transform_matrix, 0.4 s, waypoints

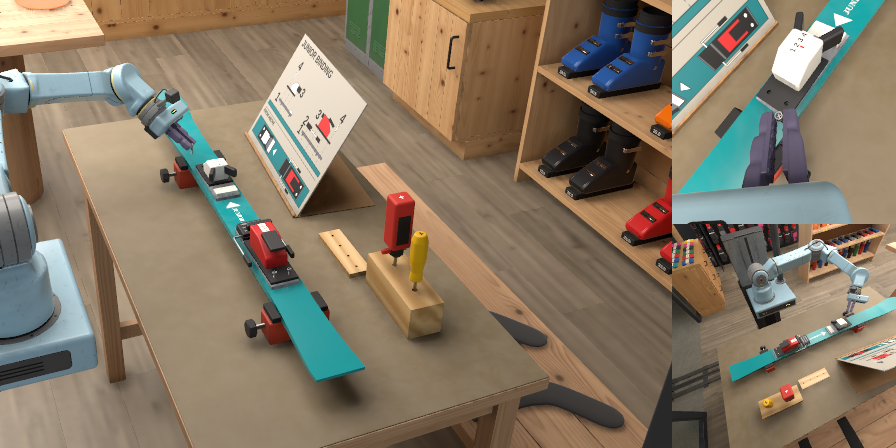R 497 395 131, 58 -58 -57, -71 -70 0, 8. Base. Camera 36 -1313 1069, 37 75 -55, 91 -41 5
matrix: 0.403 -0.711 0.576 0.497 -0.406 -0.703 -0.584 0.395 0.820 0.001 -0.572 0.131; gripper: 0.008
base: 0.000 0.000 0.000

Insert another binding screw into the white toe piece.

matrix: 0.402 -0.711 0.576 0.503 -0.407 -0.703 -0.583 0.389 0.820 0.000 -0.572 0.127; gripper: 0.000
